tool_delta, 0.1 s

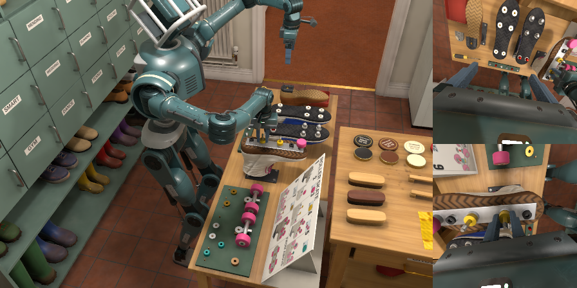R 118 1054 1209, 0 100 0, -99 0 13, 22. L 253 822 1474, 0 100 0, -27 0 -96, 110. Base. Camera 1257, -4 66 75, 100 7 0

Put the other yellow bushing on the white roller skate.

R500500500500500500510 B500500500
